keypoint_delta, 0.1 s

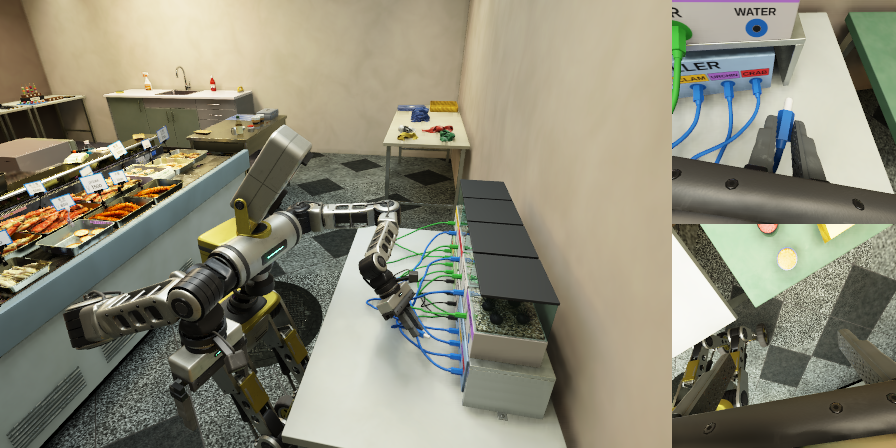R -210 550 456, 0 100 0, -50 0 -87, 110. L 205 729 804, 55 74 -38, -56 0 -83, 16. Base. Camera 911, -1 45 89, 100 2 0

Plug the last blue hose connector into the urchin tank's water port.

R500500500 L513495485527500536502500513 B500500500
